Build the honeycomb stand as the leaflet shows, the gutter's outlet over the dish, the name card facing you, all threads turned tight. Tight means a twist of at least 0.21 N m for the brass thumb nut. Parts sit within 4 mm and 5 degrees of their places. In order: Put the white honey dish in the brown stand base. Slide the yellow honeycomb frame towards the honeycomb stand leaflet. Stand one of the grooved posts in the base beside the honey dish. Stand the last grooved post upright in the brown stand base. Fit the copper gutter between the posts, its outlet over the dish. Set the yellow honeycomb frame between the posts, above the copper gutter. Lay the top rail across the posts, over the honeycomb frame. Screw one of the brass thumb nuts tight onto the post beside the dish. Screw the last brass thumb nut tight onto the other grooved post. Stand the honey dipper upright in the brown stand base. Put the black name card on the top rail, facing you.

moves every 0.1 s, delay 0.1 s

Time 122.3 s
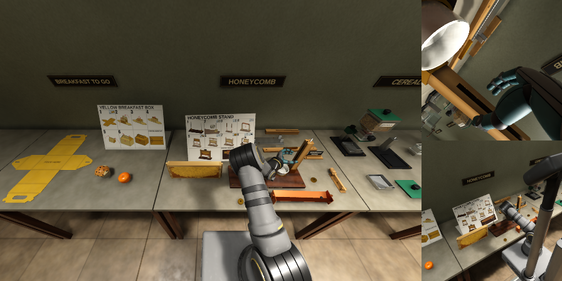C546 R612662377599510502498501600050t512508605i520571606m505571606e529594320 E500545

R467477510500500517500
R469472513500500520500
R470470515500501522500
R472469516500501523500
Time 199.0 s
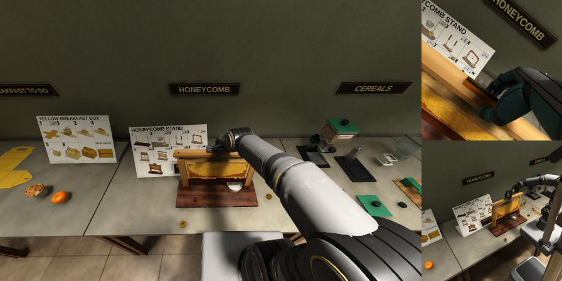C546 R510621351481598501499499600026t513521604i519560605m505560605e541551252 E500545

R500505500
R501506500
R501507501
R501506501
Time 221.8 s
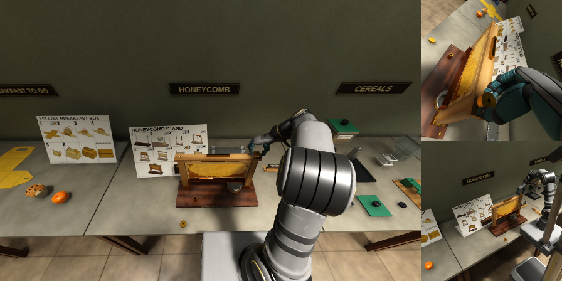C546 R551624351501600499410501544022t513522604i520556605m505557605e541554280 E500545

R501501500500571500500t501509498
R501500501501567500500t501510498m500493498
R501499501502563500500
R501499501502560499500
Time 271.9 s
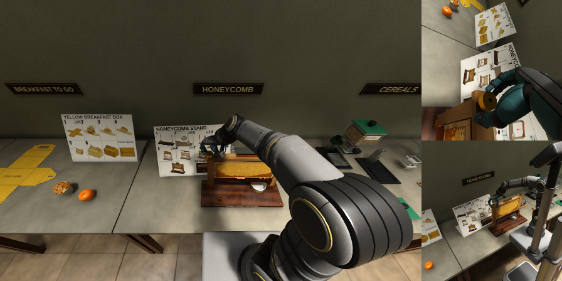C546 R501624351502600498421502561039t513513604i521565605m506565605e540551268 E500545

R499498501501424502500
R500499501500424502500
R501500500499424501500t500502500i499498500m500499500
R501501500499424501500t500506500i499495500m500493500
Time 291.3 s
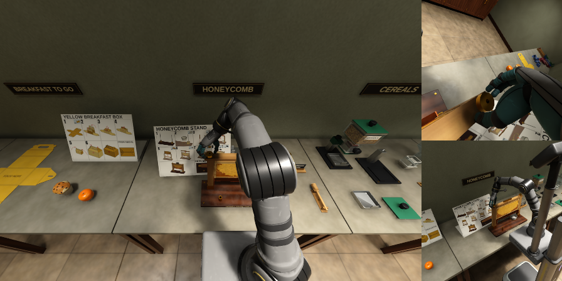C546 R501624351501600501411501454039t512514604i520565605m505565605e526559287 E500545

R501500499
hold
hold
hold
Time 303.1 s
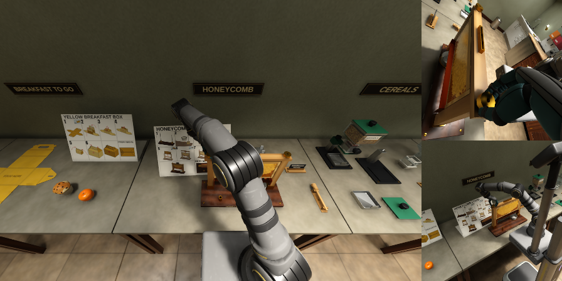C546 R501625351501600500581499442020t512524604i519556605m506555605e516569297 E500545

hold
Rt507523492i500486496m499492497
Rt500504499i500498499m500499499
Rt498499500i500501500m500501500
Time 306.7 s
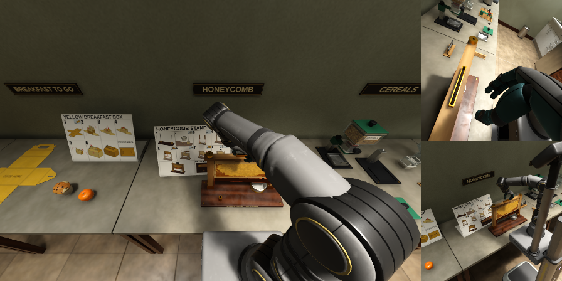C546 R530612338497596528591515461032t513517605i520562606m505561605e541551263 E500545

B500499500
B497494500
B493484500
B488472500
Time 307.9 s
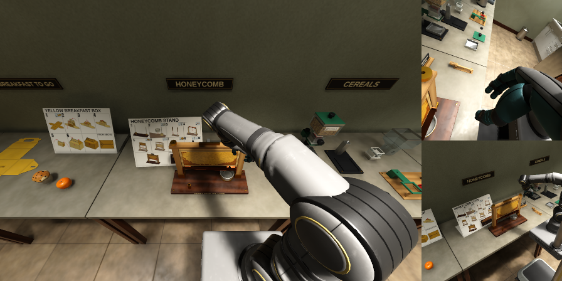C546 R530612338497596528591515461032t513517605i520562606m505561605e537551265 E500545

B482457500
B486467500
B491478500
B496490500
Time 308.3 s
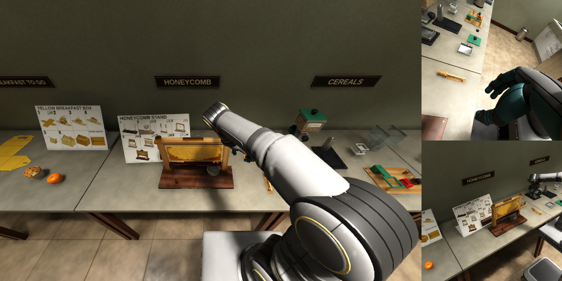C546 R530612338496596528591515461032t513517605i520562606m505561605e538551264 E500545

hold
hold
hold
hold
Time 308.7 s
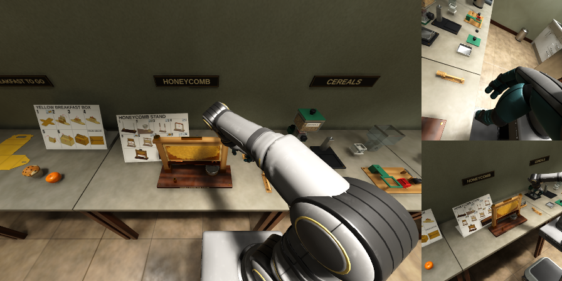C546 R530612338497596528591515461032t513517605i520562606m505561605e541551263 E500545

R505504502500499500500
R509509505500498499500
R517518508500497498500
R524527512500496496500
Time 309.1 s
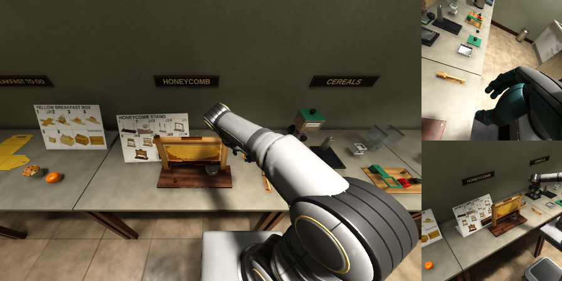C546 R531613339497596528592514462032t513517605i520562606m505561605e540551264 E500545

R532537516501494495500
R539545520501493494500
R544550522501492494500
R547552523500491494500
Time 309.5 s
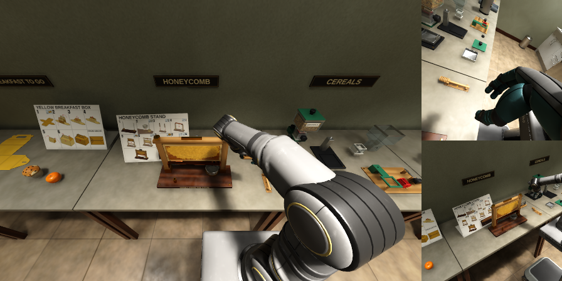C546 R541625344500596529594509468032t513517605i520562606m505561605e539551266 E500545

R548554523498491494500
R548554524496490495500
R548554525493490497500
R549554525490490498500
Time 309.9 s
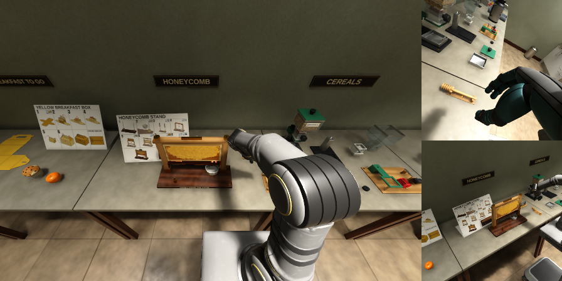C546 R556641351503596526597503477032t513517605i520562606m505561605e536553275 E500545

R549554526488490500500
R549554525487489500500
R546553524486490501500
R542552522487491501500
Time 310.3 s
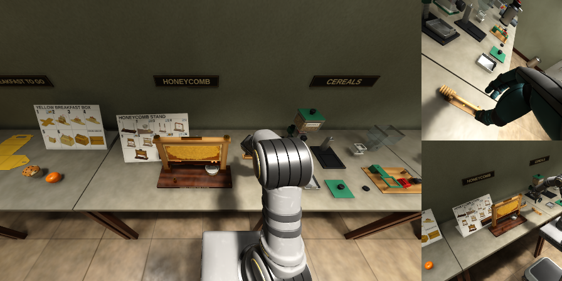C546 R571658358502599513599500488032t513517605i520562606m505561605e534560292 E500545

R535547519489492501500
R527541515492494501500
R517531509495496500500
R510522505
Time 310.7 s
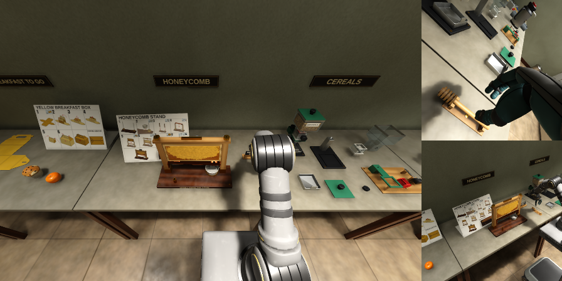C546 R581673364500600501600500496032t513517605i520562606m505561605e537571306 E500545

hold
R502506501500499500500
hold
hold
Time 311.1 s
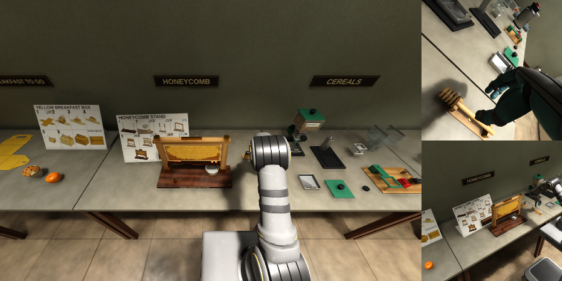C546 R583677364500600500600500497032t513517605i520562606m505561605e538575310 E500545

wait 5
R500499500
hold
hold
R500505500
R500512500
R499522499500499500500
R499530499500498500500
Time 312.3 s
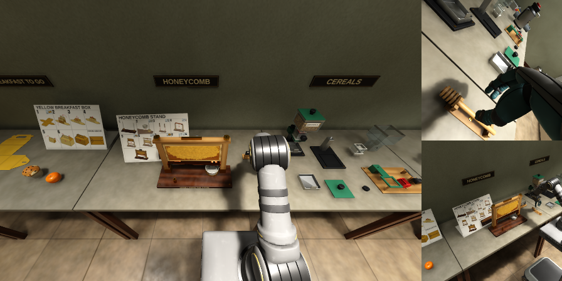C546 R583678364500600500600500498032t513517605i520562606m505561605e538576311 E500545

R499532500
R500530500t500504500i500496500m500497500
R500524500t500506500i500494500m500495500
R500517500t500506500i500493500m500495500
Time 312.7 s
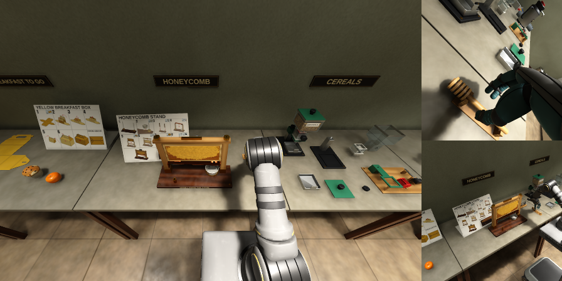C546 R583688364500600500600500499031t513517605i520561606m505561606e537581315 E500545

R500510500t500506500i500494500m500494500
Rt500504499i500497499m500498499
Rt500502500m500498500
Rt500503499i500497499m500498499
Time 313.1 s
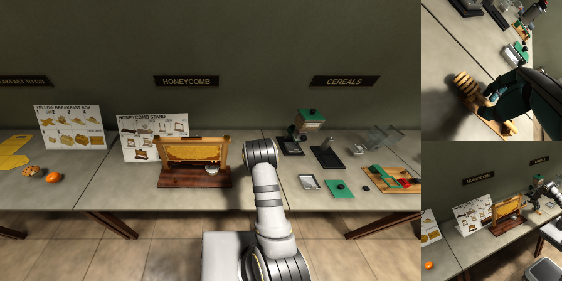C546 R582692364500600500600500499017t513524605i520554606m505554605e536585316 E500545

Rt500506498i500496499m500497499
Rt500504500i500497500m500496500
Ri500497501m500496501
Rt499499501
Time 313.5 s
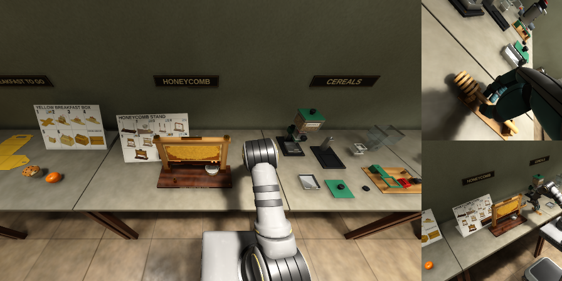C546 R582692364500600500600500499009t513529603i520550604m505552604e536585316 E500545

Rt500496500i500496500m500495500
Ri500495500m500494500
Rt500498500i500499500m500494500
Rt500504500i500498499m500499499
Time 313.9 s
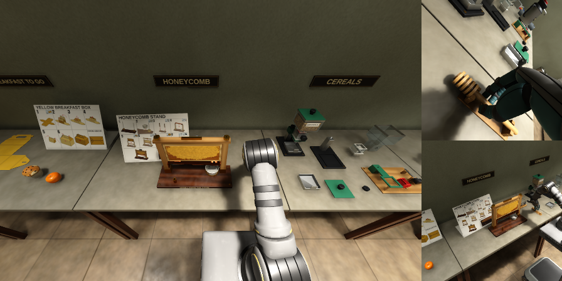C546 R582692364500600500600500499009t513526604i520548606m505547606e536585316 E500545

Rt500509498i499497498m500498497
hold
Ri499496499m500496498
hold
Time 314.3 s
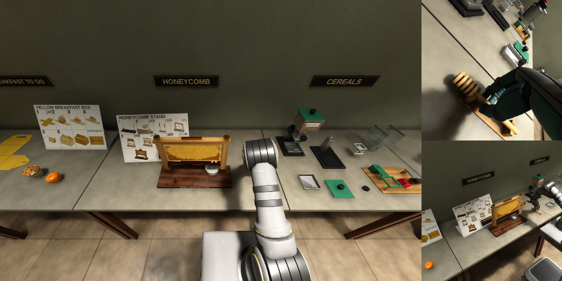C546 R582692364500600500600500499006t513528604i520547605m505547605e536585316 E500545

hold
R500496500
R500492500
R500485500
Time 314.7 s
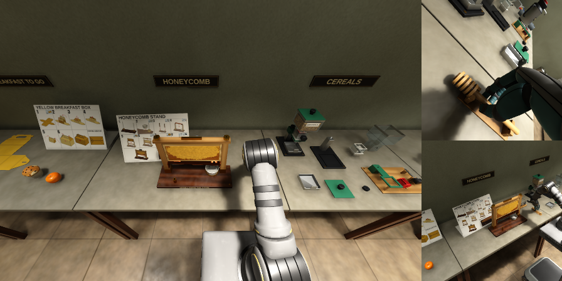C546 R582692364500600500600500499006t513528604i520547606m505547605e536585316 E500545

R500479500
R499470499501499501500
R497462499502499502500
R493455498504497503500
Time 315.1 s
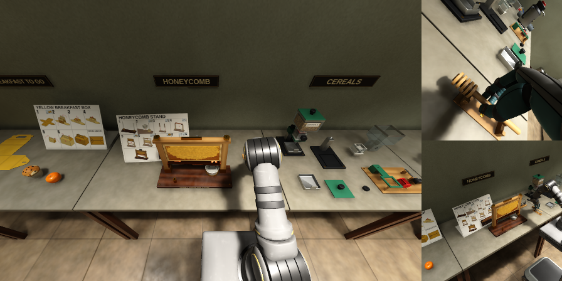C546 R582687364500600500600500500006t513528604i520547605m505547605e537580314 E500545

R488449498507495505500
R481444497510493507500
R476440496513491510500
R473438494515489511500
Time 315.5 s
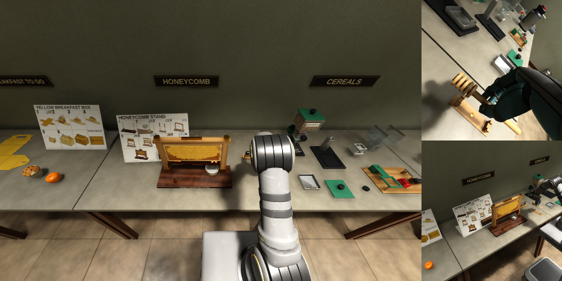C546 R579671364495600507600504504006t513528604i520547605m505547605e537569304 E500545

R471437494517488512500
R469436494517488512500
R468436495517488513500
R468436495517488513500
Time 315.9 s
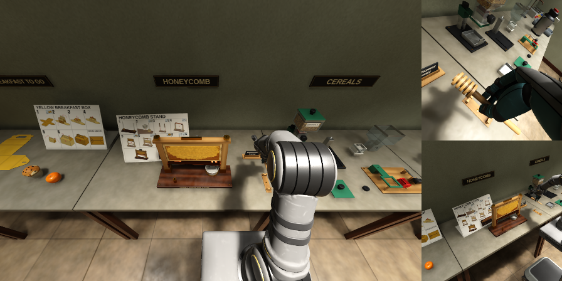C546 R569652363482596522597514518006t513528604i520547605m505547605e540556284 E500545

R469436496518487513500
R469436496518487512500t501507498m500498499
R469437496518487512500
R467439496517488512500
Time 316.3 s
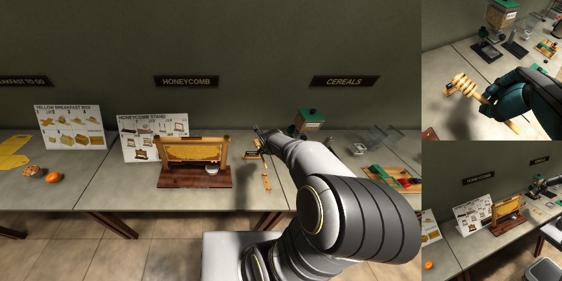C546 R559631362465586536591522534006t513528604i520547605m505547605e543551264 E500545

R464444496517488513500
R458453496517488513500
R452463496517488513500
R445475497517488512500
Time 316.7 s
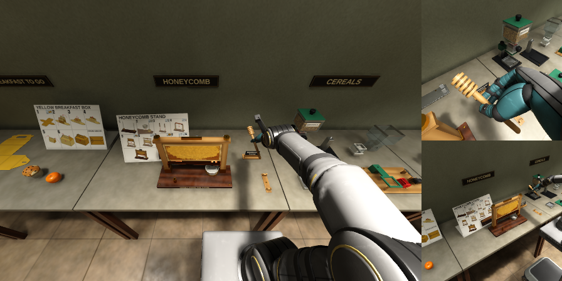C546 R547613361449573546583525550006t513528604i520547605m506547605e547552249 E500545

R438485497516488511500
R433493498516489511500
R431497498515489511500
R429500498515489512500
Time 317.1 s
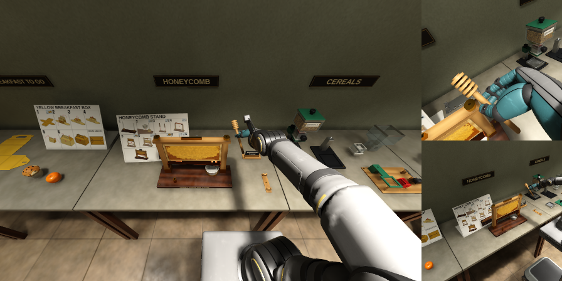C546 R528606360435557551572524565006t513528604i520547605m506547605e548553243 E500545

R429501497515489512500
R428501497516489512500
R428501497516489511500
R428501498516488511500
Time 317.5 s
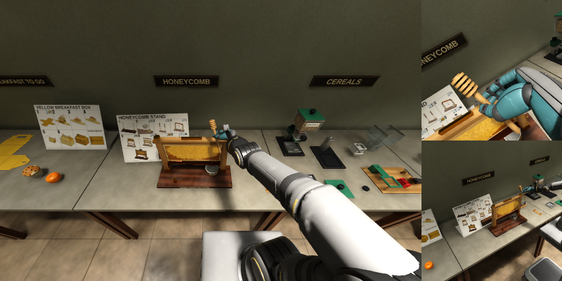C546 R508605360425542551563521575006t513528604i520547605m506547605e545552246 E500545

R428501498515488511500
R428501498515489511500
R429501498515489512500
R432505498515490511500
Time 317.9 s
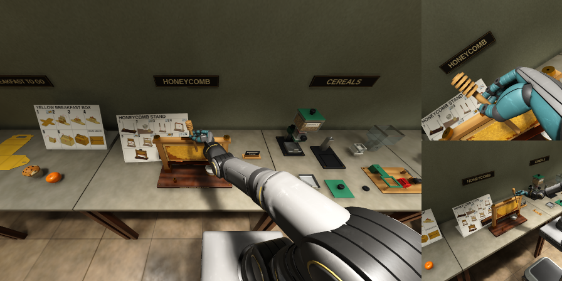C546 R482605359414522546549513586006t513528604i520547605m506547605e539551256 E500545

R438510499514490510500
R448520499512492509500
R459531499509494507500
R473545500506496505500
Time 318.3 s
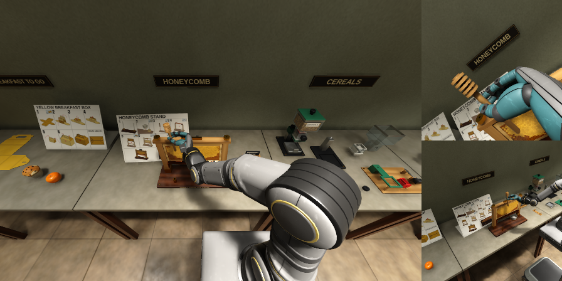C546 R461607358408506538539504592006t513528604i520547605m506547605e534553274 E500545

R484557500504497503500
R494566500
R498570500
R500572500
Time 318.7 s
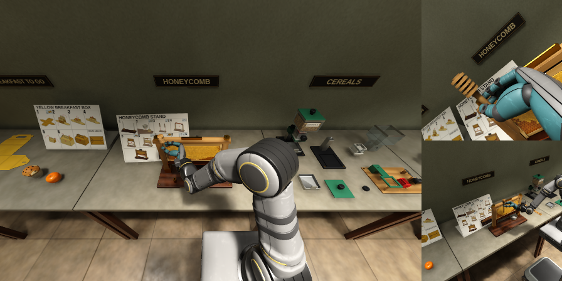C546 R454623358406500535535500594006t513528604i520547605m506547605e527562292 E500545

R501572500
R501570499
R502566499
R502557499
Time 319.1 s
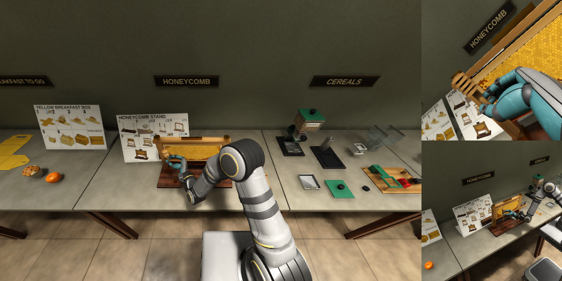C546 R453645358406500535535500594006t513528604i520547605m506547605e520577307 E500545

R502546499
R502530500
hold
hold
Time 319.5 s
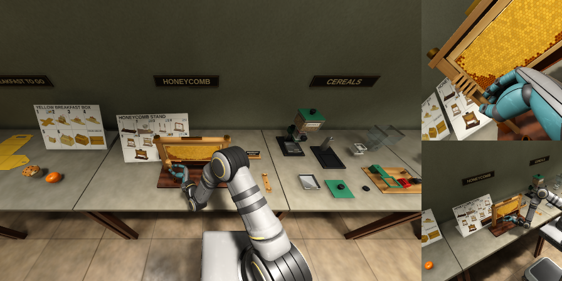C546 R454661358406500535535500594006t513528604i520547605m506547605e516591314 E500545

hold
hold
Rt502507498i499496498
hold
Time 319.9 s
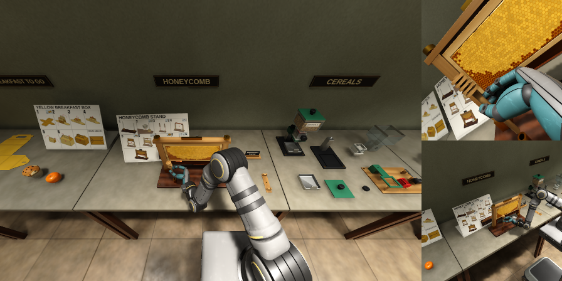C546 R454663358406500535535500594006t513528604i520547605m506547605e515592314 E500545

hold
R501498501
hold
hold
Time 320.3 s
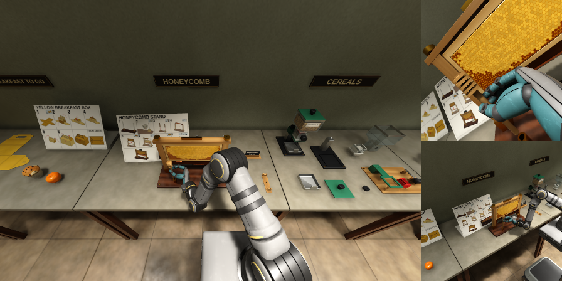C546 R454662358406500535535500594006t513528604i520547605m506547605e515592314 E500545

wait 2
R501503500
R501507500
hold
R501504500
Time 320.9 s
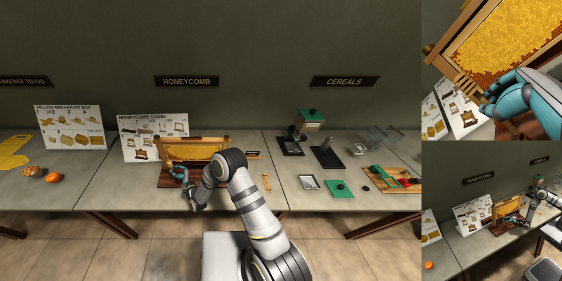C546 R454663358406500535535500594006t513528604i520547605m506547605e515593315 E500545

hold
hold
hold
R501501500
R500502501
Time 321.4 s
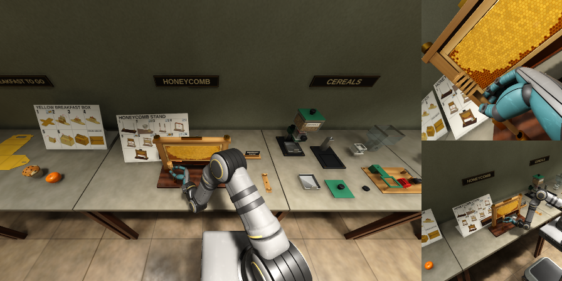C546 R454664358406500535535500594006t513528604i520547605m506547605e515594315 E500545

R500504502499500500500
R500506502
R500507502
R500508502
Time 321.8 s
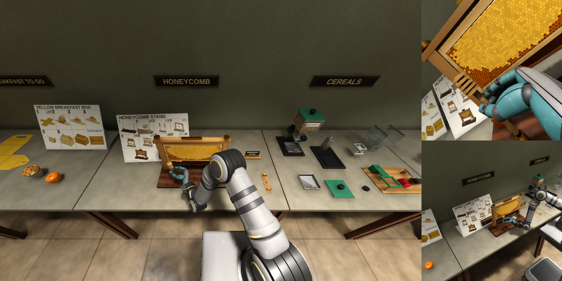C546 R454665358406500535535501594006t513528604i520547605m506547605e515595315 E500545

R500508501
R501507500
R501504500
hold
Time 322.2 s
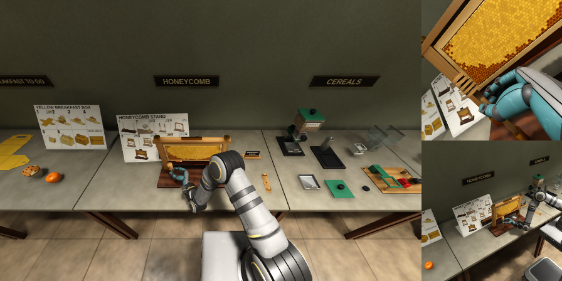C546 R453668358406500535535501594006t513528604i520547605m506547605e514597316 E500545

hold
hold
R501502501
R501506501
R501511500
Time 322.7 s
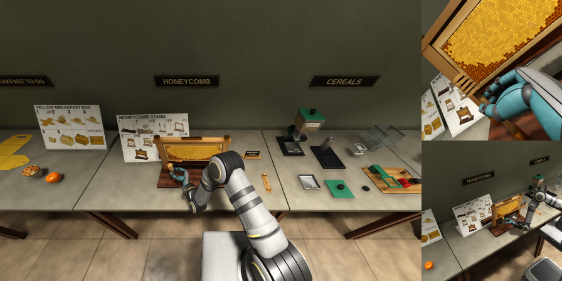C546 R453669358406500535535501594006t513528604i520547605m506547605e514598316 E500545

R501514500
R501514500e493513500
R501512500e495510500
Rt500507498
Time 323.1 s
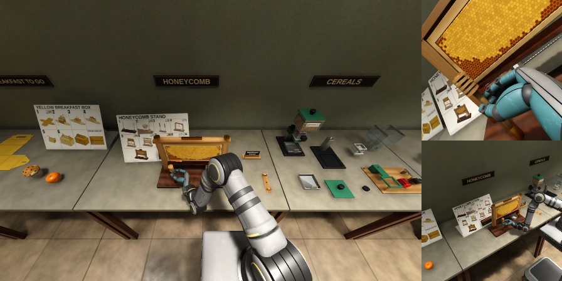C546 R453673359406500535535501594006t513528604i520547605m506547605e513601316 E500545

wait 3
Rt500504499i500498499m500499499
Rt499500500i500499500m500499500
Rt500499500i500501500m500501500
R501500501t500498500i500502500m500502500
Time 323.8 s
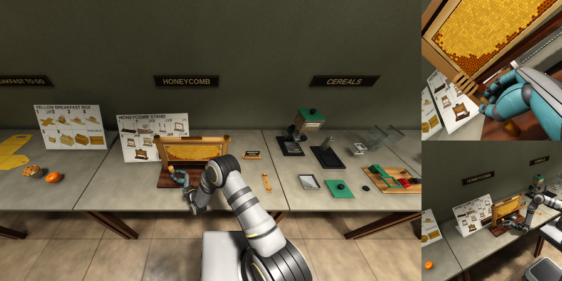C546 R453674358406500535535501594007t513528604i520547605m506548605e512603316 E500545

Rt500498500i500503500m500503500
Rt500497500i500503500m500503500
Rt500495500i500508500m500508500
Rt500496500
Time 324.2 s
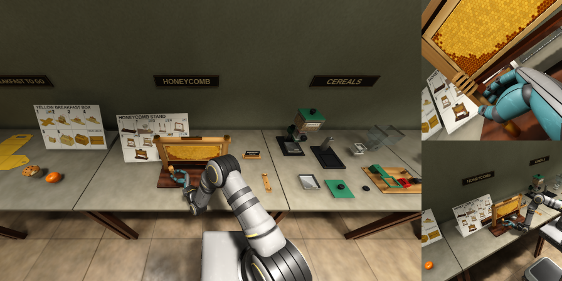C546 R453675359406500535535501594013t513525604i520550605m506551605e512603316 E500545

hold
hold
R502499499
R506499498
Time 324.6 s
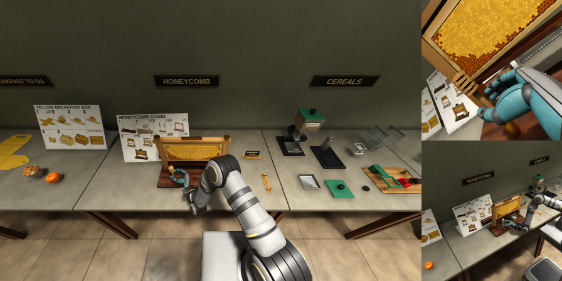C546 R453675359406500535535501594022t513522604i520557605m506557605e512603316 E500545

R510497497
R514492496
R516483495t500497500i500503500m500503500
R517472494
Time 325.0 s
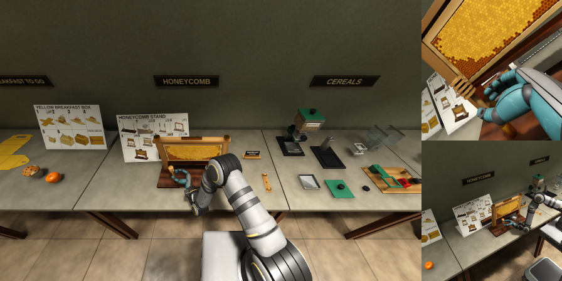C546 R456673357406500535535501594023t513522604i520557605m506557605e513602317 E500545

R515459495t500498500
R511447496500500500500
R507437498
R504431499
